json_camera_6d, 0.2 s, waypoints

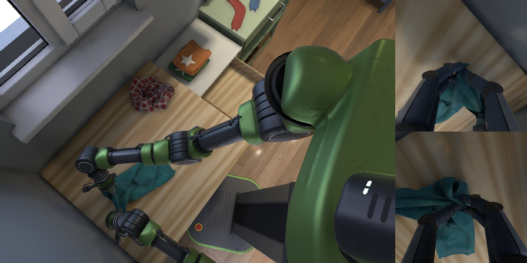R -374 225 1044, -16 31 94, -54 -82 18, 0, tips 0 -4 141, 12 6 144, -12 6 144. L -314 361 1013, -17 28 95, -98 -12 -14, 0, tips 0 7 145, 12 -4 146, -12 -5 147. Base. Camera 1918, 3 -28 -96
{"right": {"position": [-0.374, 0.225, 1.044], "rotation": [-0.829, 0.474, -0.295, -0.537, -0.824, 0.184], "gripper": 0.000, "thumb": [0.000, -0.004, 0.141], "index": [0.012, 0.006, 0.144], "middle": [-0.012, 0.006, 0.144]}, "left": {"position": [-0.314, 0.361, 1.013], "rotation": [-0.072, 0.954, -0.291, -0.983, -0.117, -0.139], "gripper": 0.000, "thumb": [0.000, 0.007, 0.145], "index": [0.012, -0.004, 0.146], "middle": [-0.012, -0.005, 0.147]}, "base": [0.000, 0.000, 0.000]}

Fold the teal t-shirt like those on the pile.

{"right": {"position": [-0.379, 0.223, 1.044], "rotation": [-0.820, 0.474, -0.322, -0.542, -0.824, 0.167], "gripper": 0.000, "thumb": [0.000, 0.011, 0.133], "index": [0.012, -0.009, 0.137], "middle": [-0.012, -0.007, 0.137]}, "left": {"position": [-0.308, 0.365, 1.012], "rotation": [-0.081, 0.950, -0.301, -0.984, -0.125, -0.130], "gripper": 0.000, "thumb": [0.000, -0.019, 0.129], "index": [0.012, 0.015, 0.136], "middle": [-0.012, 0.015, 0.135]}, "base": [0.000, 0.000, 0.000]}
